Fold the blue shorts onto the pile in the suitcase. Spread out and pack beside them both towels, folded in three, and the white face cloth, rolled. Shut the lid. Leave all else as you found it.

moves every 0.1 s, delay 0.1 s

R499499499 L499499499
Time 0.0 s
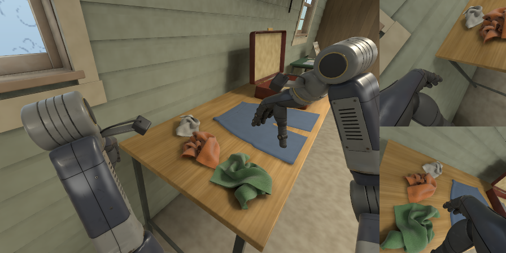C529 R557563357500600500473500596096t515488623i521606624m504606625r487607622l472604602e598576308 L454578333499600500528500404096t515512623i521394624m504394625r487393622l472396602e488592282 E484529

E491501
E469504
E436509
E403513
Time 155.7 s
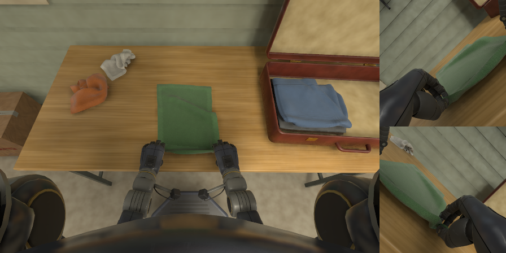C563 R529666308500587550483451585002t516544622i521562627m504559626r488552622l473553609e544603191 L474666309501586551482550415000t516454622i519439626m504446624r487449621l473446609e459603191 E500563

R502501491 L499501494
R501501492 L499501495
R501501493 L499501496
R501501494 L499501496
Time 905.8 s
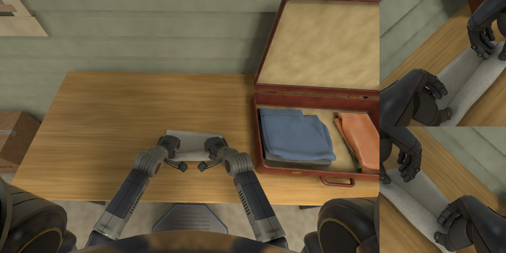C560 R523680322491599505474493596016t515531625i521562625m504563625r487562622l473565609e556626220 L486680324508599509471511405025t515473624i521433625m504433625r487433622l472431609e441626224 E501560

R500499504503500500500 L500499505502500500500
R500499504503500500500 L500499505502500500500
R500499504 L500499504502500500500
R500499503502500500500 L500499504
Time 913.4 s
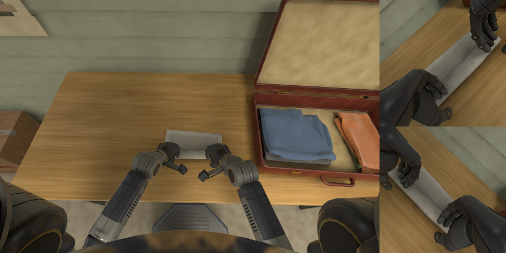C560 R523673309491600499475498597016t515531625i521562625m504563625r487562622l473565609e556622210 L486680313508599493471496404025t515473624i521433625m504433625r487433622l472431609e439626223 E501560

R500507495497500500500
R500511497498500500500
R500511498498500500500
R500508499
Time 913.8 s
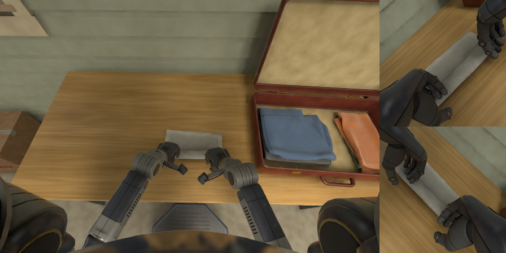C560 R523677306491599494475503597016t515531625i521562625m504563625r487562622l473565609e556622210 L486680313508599493471496404025t515473624i521433625m504433625r487433622l472431609e439626222 E501560

R500505500
R500502501
R500501503
R500501505
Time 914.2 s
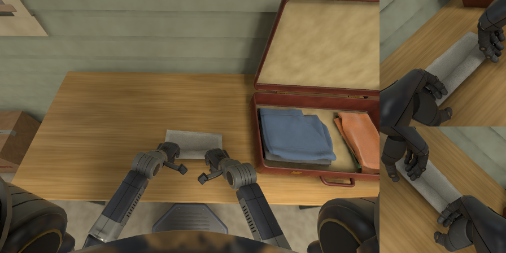C560 R523679306491599494475504597016t515531625i521562625m504563625r487562622l473565609e556622210 L486680313508599493471496404025t515473624i521433625m504433625r487433622l472431609e439626223 E501560

R501500506499500500500
R501500507
R500499507
R500500505
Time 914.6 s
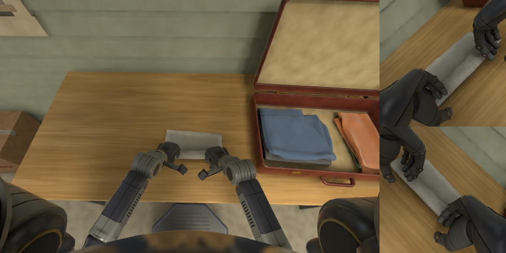C560 R523679309491599493475505597016t515531625i521562625m504563625r487562622l473565609e556624213 L486680313508599493471496404025t515473624i521433625m504433625r487433622l472431609e439626222 E501560

hold
R500500500
hold
hold
R500499501 L500500501
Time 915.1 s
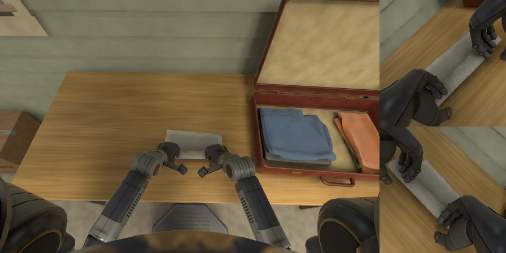C560 R523679311491599493475505597016t515531625i521562625m504563625r487562622l473565609e556624215 L486680313508599493471496404025t515473624i521433625m504433625r487433622l472431609e439626222 E501560

R500499502 L500499502
R500500503 L500499503
R500500503 L500499503
R500499503 L500500503
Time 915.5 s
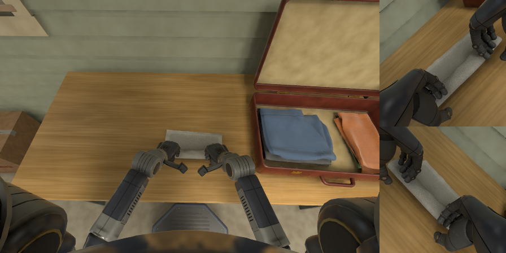C560 R523679312491599493475505597016t515531625i521562625m504563625r487562622l473565609e556625216 L486680315508599493471496404025t515473624i521433625m504433625r487433622l472431609e440626223 E501560

R500499504 L500500503
R500499504 L500499504
R500499504 L500499505
R500499505 L500499505
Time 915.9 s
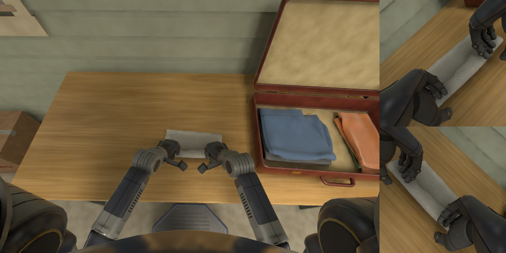C560 R523679314491599493475505597016t515531625i521562625m504563625r487562622l473565609e556626218 L486680317508599493471495404025t515473624i521433625m504434625r487433622l472431609e440627225 E501560

R500500506 L500500505
R501500505 L500500505
R501499505 L500499505
R500499506 L500499506
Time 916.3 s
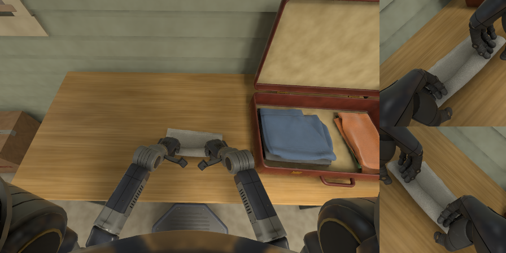C560 R523679317491599493475505597016t515531625i521562625m504563625r487562622l473565609e556626220 L486680319508599493471495404025t515473624i521433625m504434625r487433622l472431609e441627227 E501560

R500499506 L500500506
R500500506 L500500506
R500500507 L500499506
R500499507 L500499506501500500500
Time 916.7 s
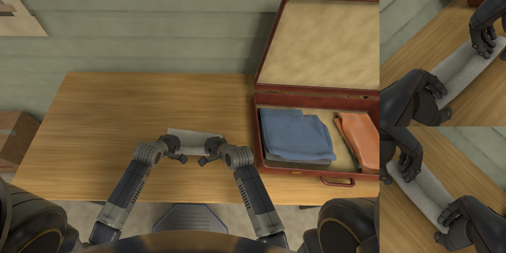C560 R523679320491599493475505597016t515531625i521562625m504563625r487562622l473565609e556628224 L486680323508599493471495404025t515473624i521433625m504434625r487433622l472431609e443628230 E501560

R500499506 L500500506
R500500506501500500500 L500500506503500500500
R500500506502500500500 L500499506504500500500
R501500506504500500500 L500499506505500500500
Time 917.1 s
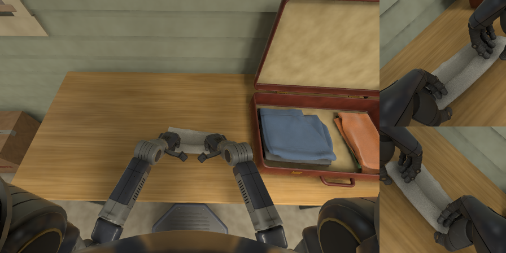C560 R523679323491599494475504597016t515531625i521562625m504563625r487562622l473565609e556628226 L486680325508600496471498404025t515473624i521433625m504434625r487433622l472431609e443629231 E501560

R501500506505500500500 L500499506506500500500
R500500506505500500500 L501500505505500500500
R500500506505500500500 L501500506504500500500
R500500506505500500500 L500499507503500500500
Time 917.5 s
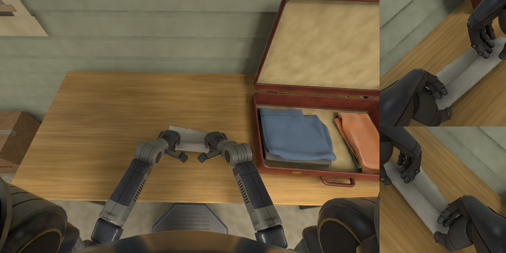C560 R523679326491600501475497597016t515531625i521562625m504563625r487562622l473565609e555628226 L486680328508600503471505405025t515473624i521433625m504434625r487433622l472431609e443629231 E501560

R500500506504500500500 L499499506503500500500
R500499506503500500500 L500499506503500500500m500499500
R500499506503500500500m500499500 L500499506503500500500
R500499506503500500500 L500499505
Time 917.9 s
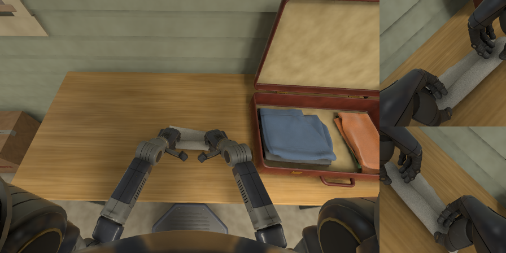C560 R523679330491599506475492596016t515531625i521562625m504563625r487562622l473565609e555628227 L486680332508599507470509405025t515473624i521433625m504433625r487433622l472431609e443629232 E501560

R500499505503500500500 L500499505502500500500
R500499505 L500499505503500500500
R500499505502500500500m500501500 L500499505
R500499505502500500500 L500499505502500500500
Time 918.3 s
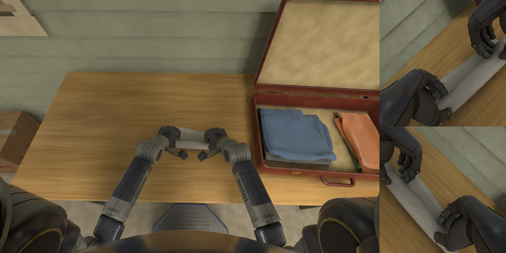C560 R523679332491599509474489596016t515531625i521562625m504562625r487562622l473565609e555629228 L486680334508599510470512405025t515473624i521433625m504433625r487433622l472431609e444629233 E501560

R500499505502500500500 L500499505
R500499505 L500499504501500500500
R500499504501500500500 L500499504
R500499504502500500500 L500499504501500500500
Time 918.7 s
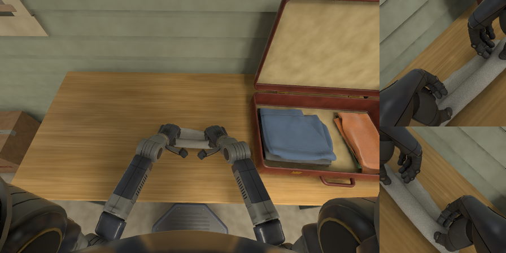C560 R523679335491599511474487596016t515531625i521562625m504563625r487562622l473565609e555629229 L486679337508599512470514406025t515473624i521433625m504433625r487433622l472431609e444629234 E501560

R500499504 L500499503
R500499503 L500499503501500500500
R500499502501500500500 L500499503
R500499502 L500499503
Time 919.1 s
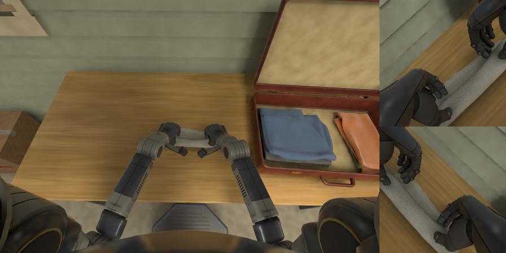C560 R523678337491599513474485595016t515531625i521562625m504563625r487562622l473565609e555629230 L486679339508599513470515406025t515473624i521433625m504433625r487433622l472431609e445630235 E501560

R500499502 L500499502
hold
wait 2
R500500500 L500499500
R500500501 L500498502
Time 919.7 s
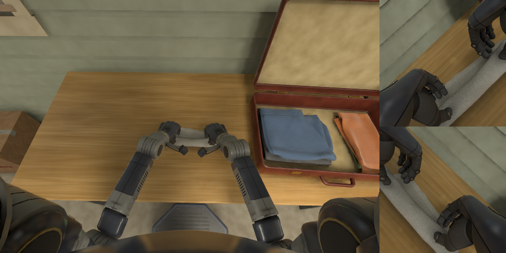C560 R523678338491599514474484595016t515531625i521562625m504563625r487562622l473565609e555629231 L486679340508599513470515406025t515473624i521433625m504433625r487433622l472431609e445630236 E501560

R500499502 L500498504
R500499503 L500498505
R500499504 L500498505
R500499503 L500499505
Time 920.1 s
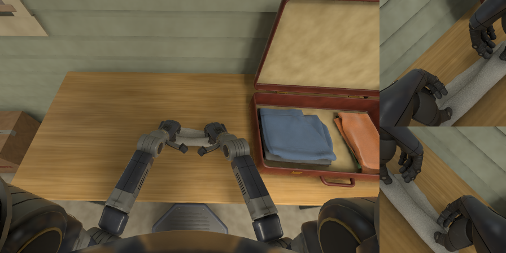C560 R523678339491599514474484595016t515531625i521562625m504563625r487562622l473565609e555630232 L486679342508599513470515406025t515473624i521433625m504433625r487433622l472431609e446630238 E501560

R500499503 L500499504
R500499502 L500499504
R500499502 L500499504
R500500502 L500499503
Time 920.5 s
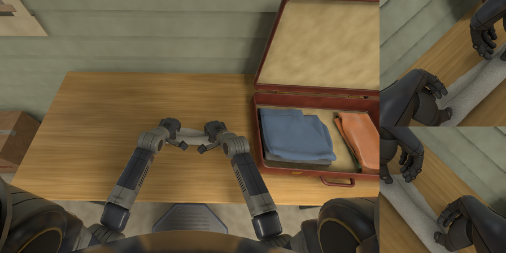C560 R523678341491599514474484595016t515531625i521562625m504563625r487562622l473565609e555630234 L486678344508599513470515406025t515473624i521433625m504433625r487433622l472431609e447630240 E501560

hold
hold
hold
L501497499
L501494499
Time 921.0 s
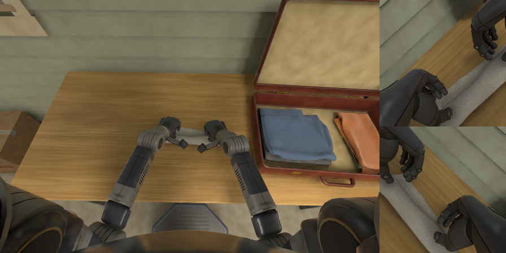C560 R523678341491599514474484595016t515531625i521562625m504563625r487562622l473565609e555630234 L486678345508599513470515406025t515473624i521433625m504433625r487433622l472431609e447630241 E501560

L500492499
L500492498
L500491498
L500491499
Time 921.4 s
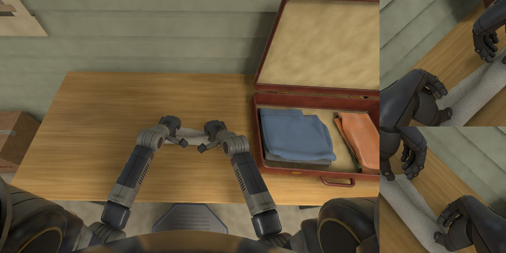C560 R523678341491599514474484595016t515531625i521562625m504563625r487562622l473565609e555630234 L486675345508599513470515406025t515473624i521433625m504433625r487433622l472431609e447630241 E501560

L500492498
L500493498
L500496496499500500500
L500498494498500500500
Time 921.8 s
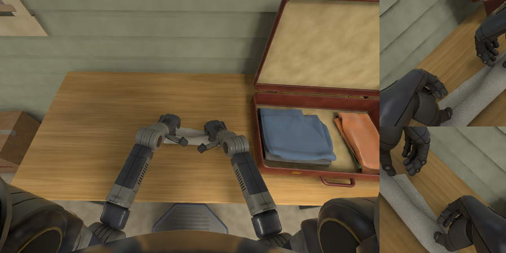C560 R523678341491599514474484595016t515531625i521562625m504563625r487562622l473565609e555630234 L486672344508599513470515406025t515473624i521433625m504433625r487433622l472431609e447630240 E501560

L500499488496500500500
L500500481495500500500
L500500475495500500500
L500500471495500500500
